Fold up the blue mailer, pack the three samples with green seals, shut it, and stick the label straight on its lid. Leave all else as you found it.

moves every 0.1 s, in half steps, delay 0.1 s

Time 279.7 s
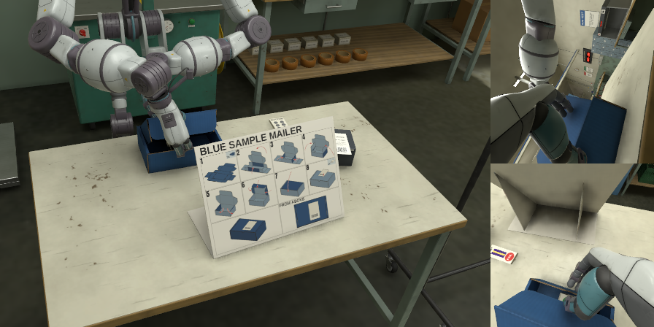C539 R471725555515577562526557422019t522537652i530577654m505577654e364680612 L452730590549551429534564569086t521495653i529388654m506389654e524708719

R513538487505494503500t499489501i500505500m500505500 L504508480517486498500
R511542486506496501500t499488501 L506508481521488499500
R505540487m500503500 L505508487519492498500i501505500
R503532488500500502500t498488500i500504500m500504500 L504508491517494498500
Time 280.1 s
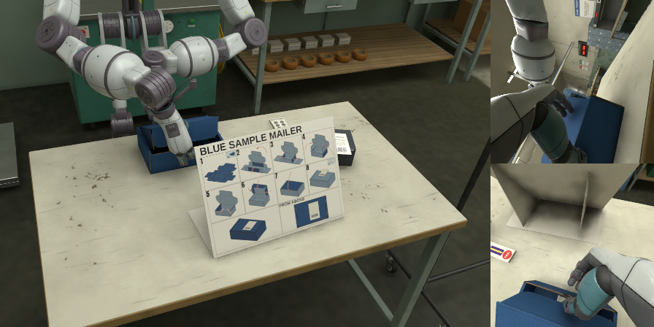C539 R473731553512574566528561426028t522533653i530581654m505581654e371678612 L452731588554557438529557577085t521495653i529389655m506389654e520710715

R503522486500500502500 L504508493517494496500
R510508476 L504510491519494496500i501504500e490494471
R506486466491500496500 L504512491522494495500
R486450464470500489500t499496501e438502492 L503514488522494493500i502504500
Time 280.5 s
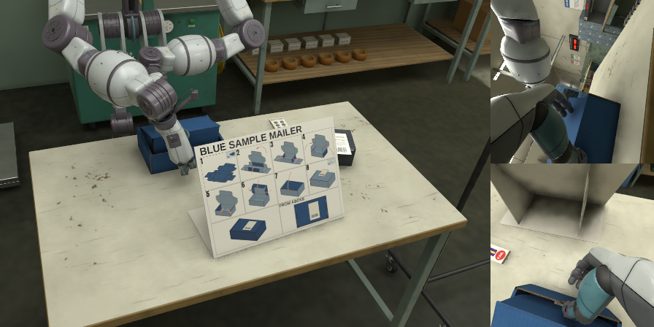C539 R474736550512573567528562427038t521526653i530585654m505585654e377677611 L452732587557562446528547584085t521495653i529390655m506389654e519710711

R464428469455502484500t500504500e385520499 L500512490523494491500
R455414473449500480500t501508500e376522505 L495508493521496490500i501502500
R463428481457500482500e402518508 L495508497518500492500
R482460490476500490500t501505500 L497508497512502494500i501500500
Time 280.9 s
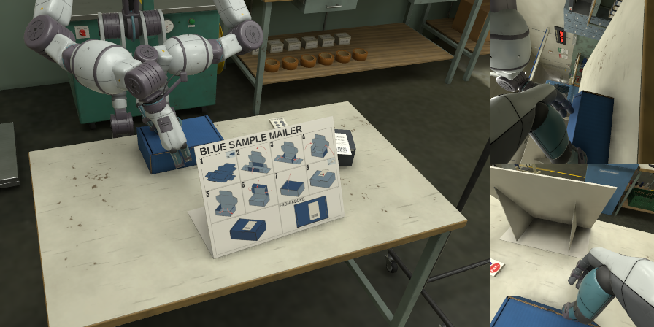C539 R469723542519587545532537413039t520526653i530585654m505585654e359678611 L453734585563566458527532591083t521495653i530392654m506389654e516708705

L500508498507500495500i501499500
hold
Li502499501
Li503499501
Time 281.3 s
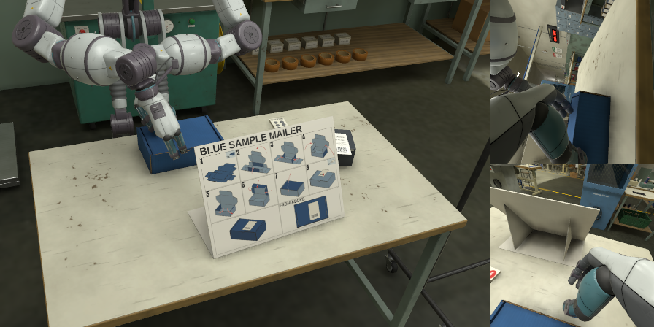C539 R467719540523591535534526410034t521531653i530585654m505585654e352680612 L452734586564566461528527592084t521495653i528391654m506389654e515708703

hold
hold
Li504499500
R503502497
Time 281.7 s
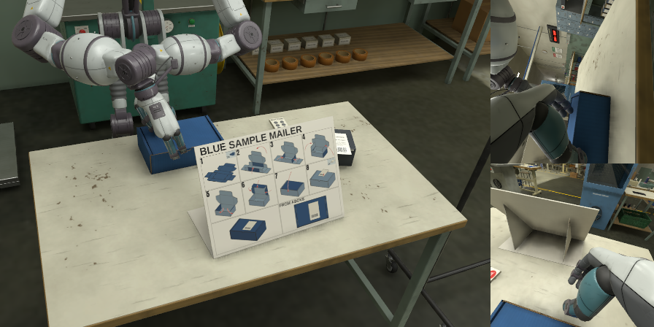C539 R467718540523591535534526410034t521531653i530585654m505585654e352679612 L452734586565565461528528592084t521495653i529391655m506389654e515708703

Li504498500
hold
Li504498500
hold
L500506498
L497484505
L494454517
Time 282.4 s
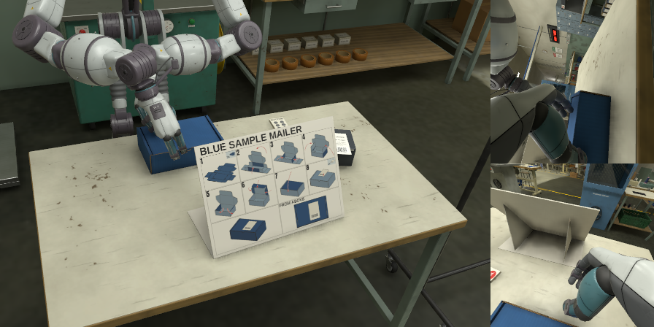C539 R467718540523591535534526410034t521531653i530585654m505585654e353679612 L452734586565565461528528592085t521495653i530389654m506389654e515708703

L506422526i500500501e524480493
L522406532i498501500e538472496
L521430523i497501500
L512472511
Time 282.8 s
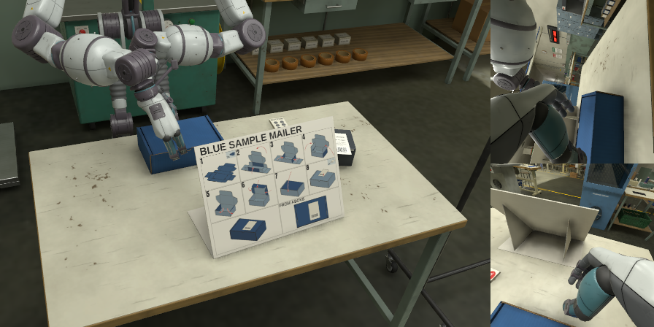C539 R467718540523591535534526410034t521531653i530585654m505585654e353679611 L454720590565566461529527592085t521495653i532388655m506389654e519705702

hold
L498500498500500500500
hold
B504502493
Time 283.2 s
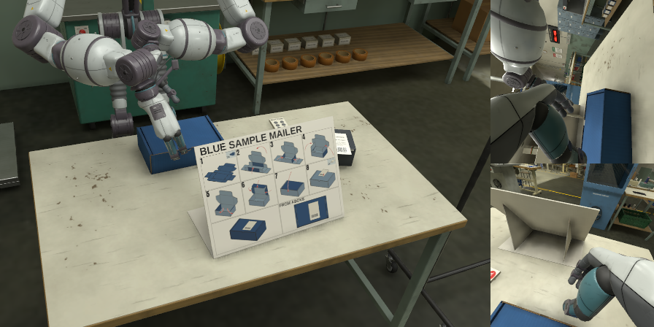C539 R467719540523591535534526410034t521531653i530585654m505585654e353679612 L455717592564566461528526592085t521495653i530389655m506389654e520704702

B512506478
B522511461
B531515446
B537517437
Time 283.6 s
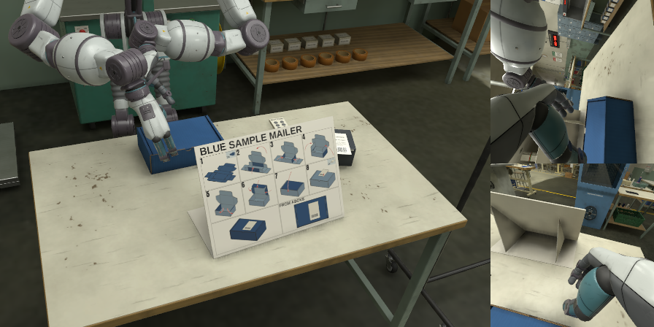C539 R459717534525591533528526408034t521531653i530585654m505585654e349679611 L450716586562566457534527590085t521495653i530389655m506389654e522704692

B540518433
B538518435
B533516441
B526513453
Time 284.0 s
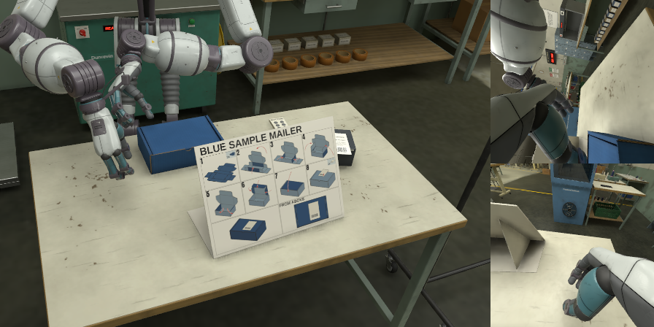C539 R431719513531591528510526404034t521531653i530585654m505585654e338679611 L432717566553566447550526582085t521495653i530389655m506389654e523704657

B517508469
B507503487
R499496506498500500500
hold
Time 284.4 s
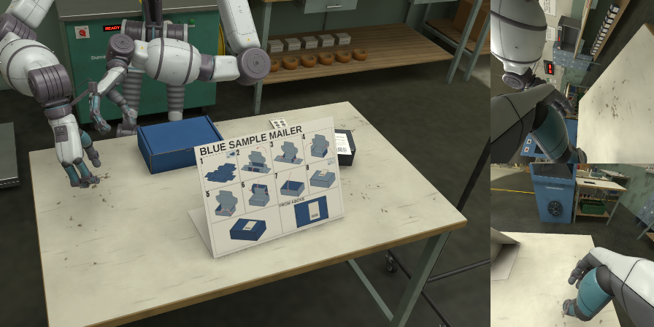C539 R415719505534591525500527404034t521531653i530585654m505585654e332679612 L421717557547566442558526577085t521495653i530389655m506389654e520704639

hold
hold
hold
hold
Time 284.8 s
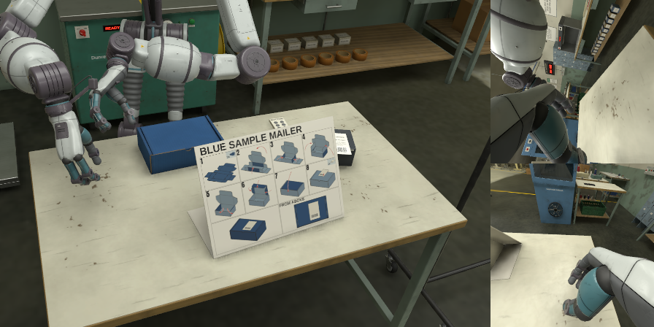C539 R415718506534591524501526403034t521531653i530585654m505585654e332680613 L421716559547566442558526577085t521495653i530389655m506389654e521704640

hold
hold
hold
hold
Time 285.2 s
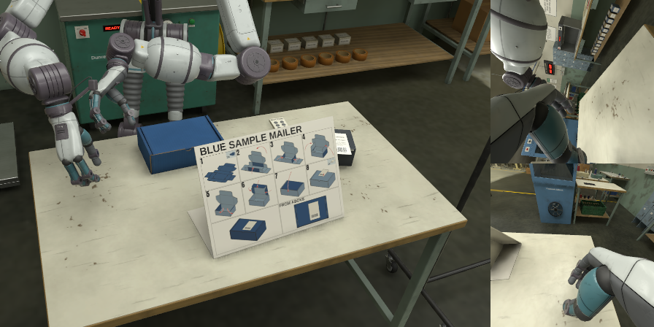C539 R415718506534591524501526403034t521531653i530585654m505585654e332680613 L421716559547566442558526577085t521495653i530389655m506389654e521704640

R512468548493498494500t500503500i500497500m500497500 L552502516509494504500t500497500i500503500m500503501
R525436598484496488500t500504499i500498500m500499500 L603502534519488508500t500494500m500502500e580486543
R531418624481496485500t501514497i500492499m501496499 L631502546522484511500t500499500i500501500e601476552
R535416625481494485500t500502500i500499500m500498500 L631500548524484512500t500497500i500502500m500503500e599470553
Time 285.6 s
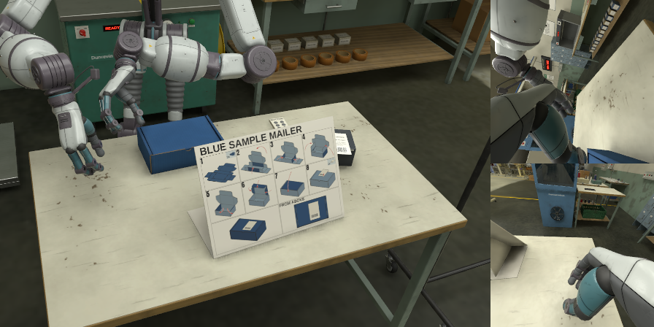C539 R417712514537591520503520402030t521533653i530584654m505584654e325683618 L432718561547571448554523581080t522492653i530391655m506391655e529703644

R532422620483494486500t500501500i500497500m500496500 L630504544524484510500t500496500i500504500m500505500e597464559
R531424616483494486500t499499502i500497501m500496501 L627504537524484510500e597454559
R529424615483494484500m500496500 L628506539524484510500t500496500i500504500m500505500e596444563
R533426618485494484500t500503500i500496500m500495500 L630506544524482510500t500496500i500505500m500505500e598436565
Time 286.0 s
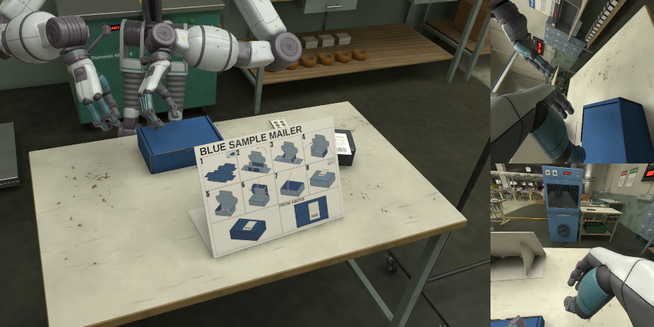C539 R424695539545589507507504400022t521537653i530580654m506580654e314688630 L459718572546582466544513589072t522488653i530395655m506395654e550695657

R533430616485494486500t500504499i500497499m500498499 L630504544524482510500t500496500m500505500e596426565
R527450607483494486500t501514496i500491497m500495498 L628504541524484510500t500496500i500505500m500505500e593414568
R519502578483494486500t500502500i500498500m500498500 L628506539524484510500t500496500i500505500m500505500e591404570
R512554548483494484500t501505499i500497500m500498500 L627504539524484510500t500496500i500505500m500505500e584390570
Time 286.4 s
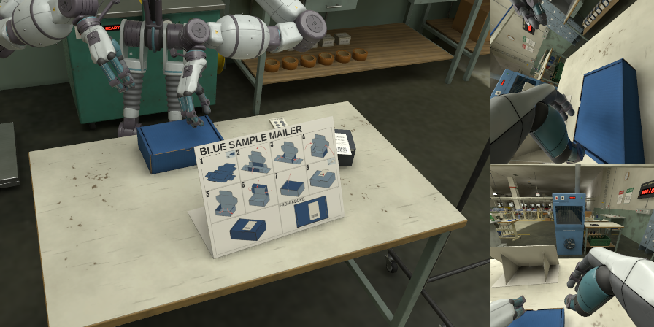C539 R431681563554584497510490401011t522543652i530574654m506575653e308693639 L486720582542590486533499595063t522484653i530400655m506401654e571679671

R505606524483494484500t501512496i500493498m500496499 L626508541524484510500t500496500i500505500m500505500e577380569
R500628510481494485500t500497501i500501501m500501501 L627502539523484509500t500495500i500505500m500505500
R499648506481494485500t499493502m500501501 L628508541524484510500i500505500m499505500
R500638502483496486500e495540595 L627504535524484510500t500496500i500506500m499505500
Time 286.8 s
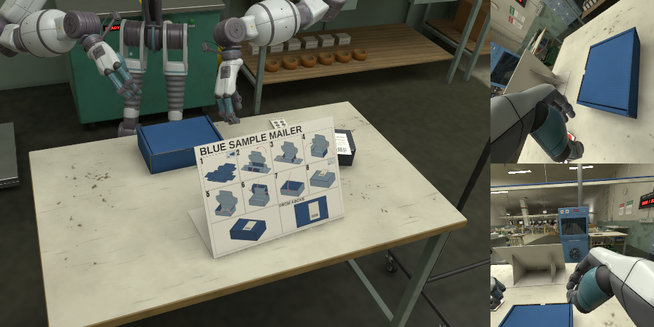C539 R433699569563577489512476404000t522552650i530569653m506572653e304703660 L513721592536593506522485596052t522479653i530406655m506407654e588654686

R500590502490498491500 L626500512524484512500t500496500i500506500m500504500
Ri500501500 L623494483522484511500t500496500m500503500
R500504498 L620486451523484509500t500496500
L618488432524486510500i500503500
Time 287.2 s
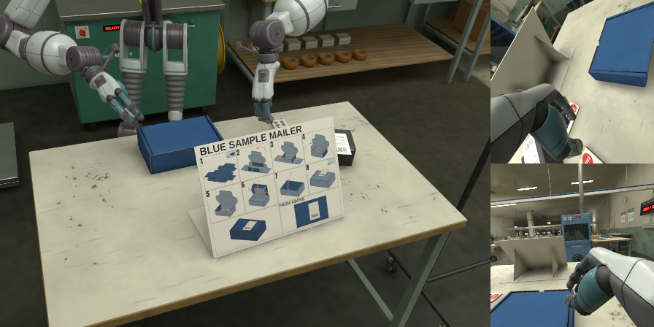C539 R433717570568572484513467407011t521542653i530573655m506574654e303708673 L539721595527593526513470594041t522474653i530413655m506413654e595630694

R500502498500500500500 L618484424524486510500t500492499i500506499m500503500
L615484426523484509500t499499500i500499500m500500501
R500500500 L615484426523484509500t499500500m500499500
L615484426523486507500
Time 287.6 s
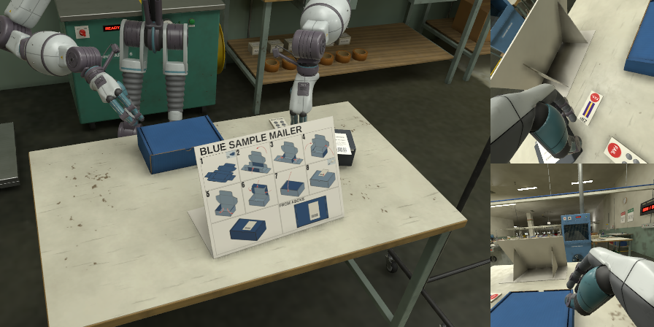C539 R433717569568572484513467406011t521542653i530574655m506574654e303708673 L564717581515588544506455589032t522469653i530417654m506415654e593639687

L613484425523486507500i500499500e461554403
L608490430521486507500
L587514442518490504500
L563542457514494501500
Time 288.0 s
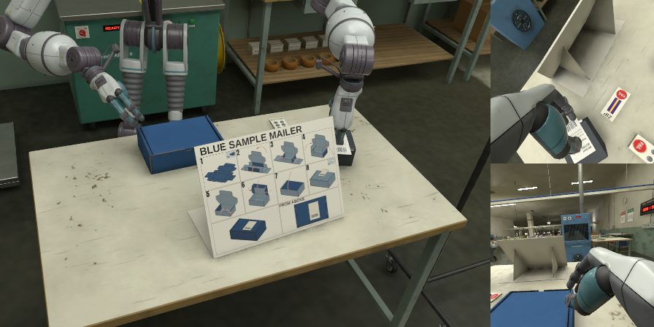C539 R433718569568572484513467406011t521542653i530574655m506574654e303708673 L588714567502581559501441581037t521471653i530414655m506413654e585651668

L534538477
L512516492
hold
hold
